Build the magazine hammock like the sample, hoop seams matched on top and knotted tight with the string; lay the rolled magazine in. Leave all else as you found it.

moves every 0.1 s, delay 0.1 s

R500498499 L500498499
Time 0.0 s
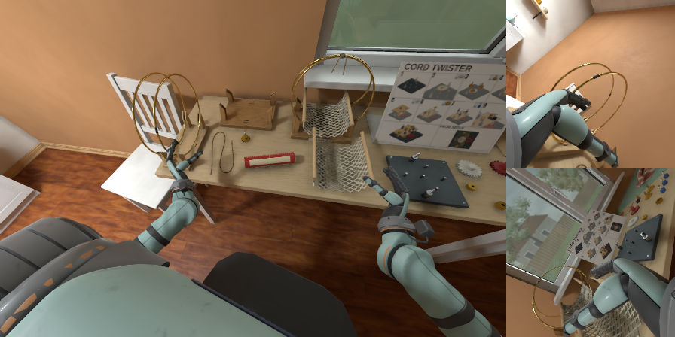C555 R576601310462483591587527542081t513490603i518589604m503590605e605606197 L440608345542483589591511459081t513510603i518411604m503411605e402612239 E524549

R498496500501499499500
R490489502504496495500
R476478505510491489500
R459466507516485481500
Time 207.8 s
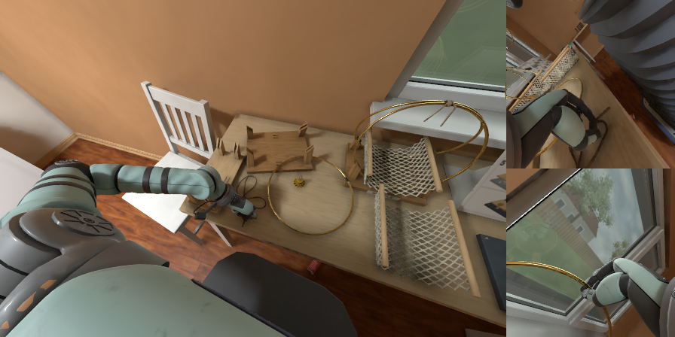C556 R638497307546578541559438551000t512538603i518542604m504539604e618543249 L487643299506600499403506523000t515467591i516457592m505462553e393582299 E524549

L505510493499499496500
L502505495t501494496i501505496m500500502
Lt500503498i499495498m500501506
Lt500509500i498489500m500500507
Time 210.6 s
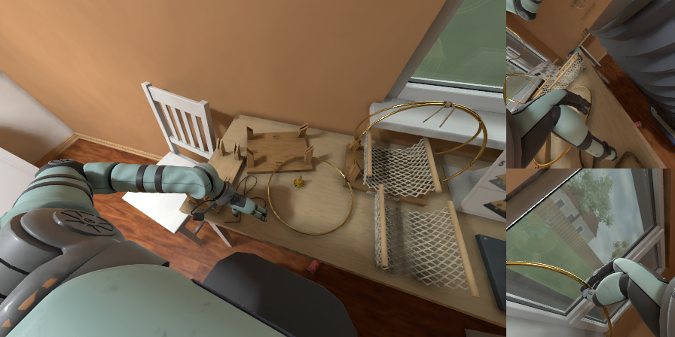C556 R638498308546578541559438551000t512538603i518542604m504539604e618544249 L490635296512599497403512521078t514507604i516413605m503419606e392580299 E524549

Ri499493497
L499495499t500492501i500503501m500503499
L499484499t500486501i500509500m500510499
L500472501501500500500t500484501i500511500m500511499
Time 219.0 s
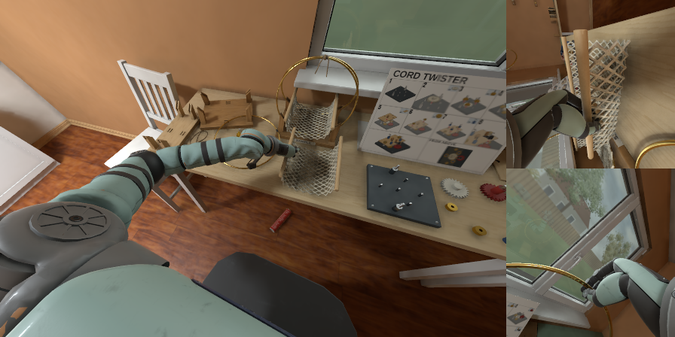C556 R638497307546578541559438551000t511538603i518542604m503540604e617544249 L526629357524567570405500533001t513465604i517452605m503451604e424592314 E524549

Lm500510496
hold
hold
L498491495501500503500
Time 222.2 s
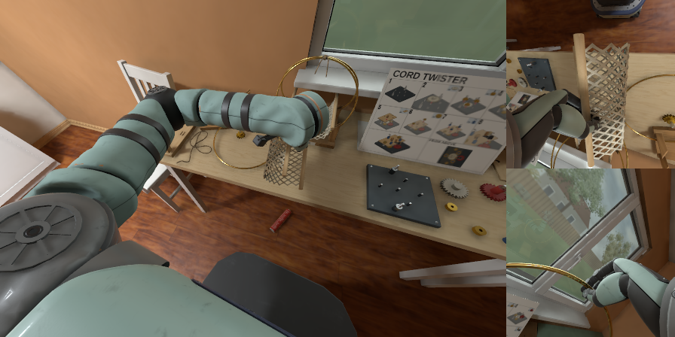C556 R638498307546578541559438551000t511538603i518542604m503540604e617544249 L519592340477546586436427522000t513462603i517453605m503453604e447562330 E524549

L501510505495500484500
L501510505495500483500
L501511505495500483500
L501511505495500483500
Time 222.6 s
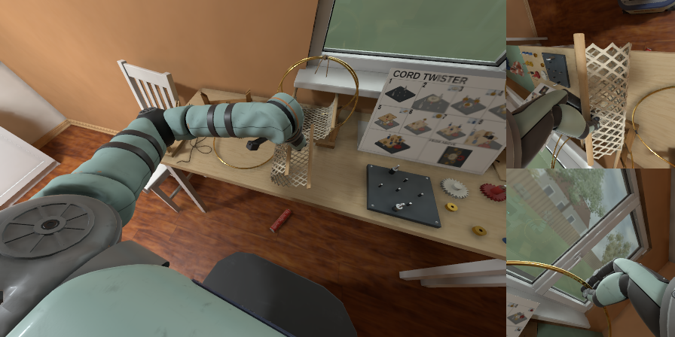C556 R638498307546578541559438551000t511538603i518542604m503540604e617544249 L520597342490557582420447527000t513463603i517453605m503453604e438572327 E524549

L500511505495500483500e479525486
L501512505495501483500
L502513506494501483500
L501513506495500483500t506475485m502511494
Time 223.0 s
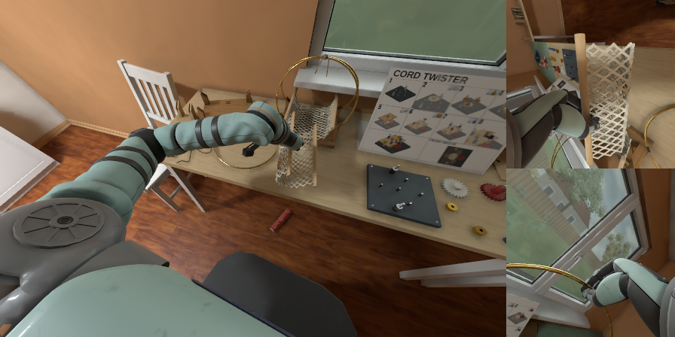C556 R638497307546578541559438551000t511538603i518542604m503540604e617543249 L522603345505564576409471531000t512462603i517454605m502452605e428582321 E524549

L501513505495500483500
L502513505495500483500
L502512506495500484500
L501511505495500485500t507475486m499513493
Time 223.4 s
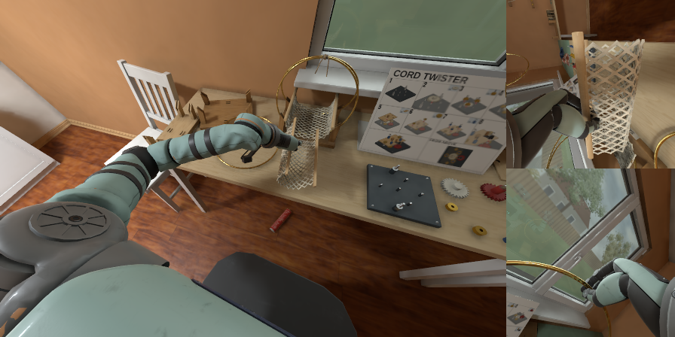C556 R638497307546578541559438551000t511538603i518542604m503540604e618543249 L523610348522567571405497532000t512462602i518454605m505451605e422590314 E524549

L501509503496500488500
L501506502497500491500
L500502501499500495500m498515492
L499499499500500498500
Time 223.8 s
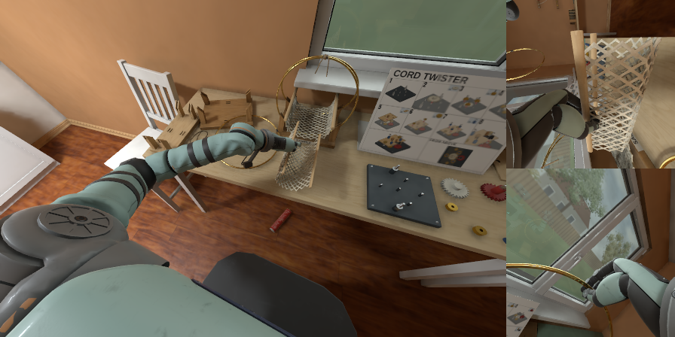C556 R638497307546578541559438551000t511538603i518542604m503540604e618543249 L525615350534567567406516532000t511462602i518455604m506450605e419594309 E524549

hold
Lt510475486i499520489
L501499499
L511505500
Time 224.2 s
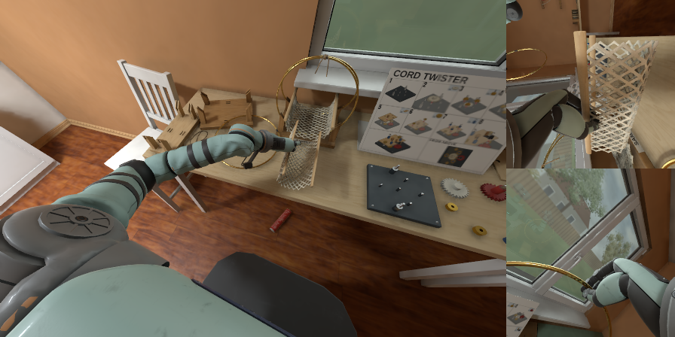C556 R638497307546578541559438551000t511538603i518542604m503540604e617543249 L525615350535566567407517532000t510463602i517455604m504450605e418595309 E524549

L521510501
L523513501
L519513501
L510513502
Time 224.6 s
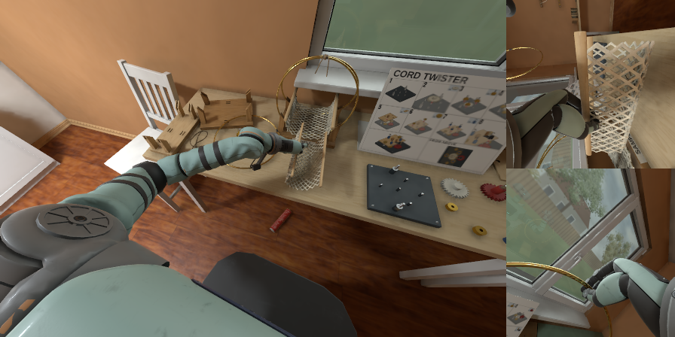C556 R638497307546578541559438551000t511538603i518542604m503540604e617543249 L532619351535566566407517532000t510463603i517455604m503450605e426598309 E524549

L504512502500501501500t511475485i499521488
L501512503501501502500
L500511502501500502500
L500507500
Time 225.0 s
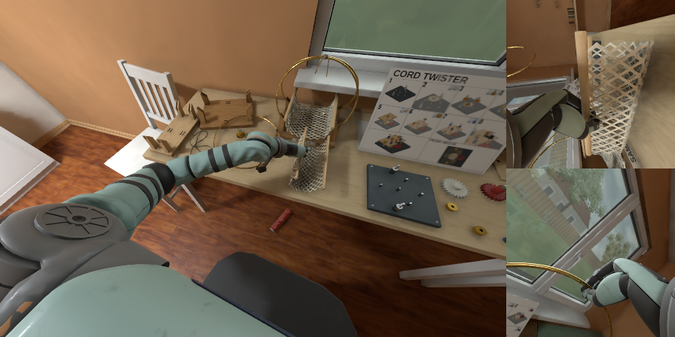C556 R637497307546578541559438551000t511538603i518542604m503540604e617543249 L535626353534566567407515533000t511463603i518455604m503451605e430599309 E524549

hold
hold
hold
L500499500500500500500
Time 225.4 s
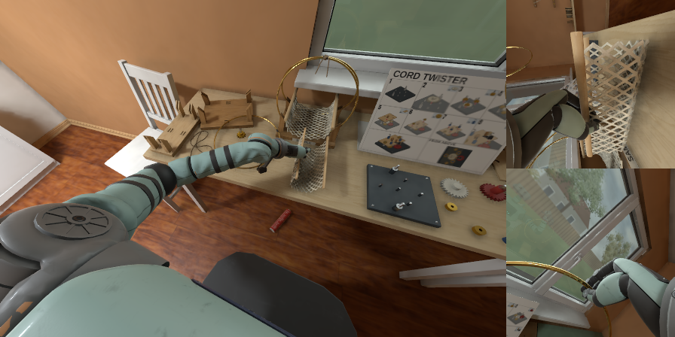C556 R638497307546578541559438551000t511538603i518542604m503540604e618544249 L536627353533566567407514532000t511463603i518456604m503452605e431600310 E524549

hold
hold
Lt512474485
hold
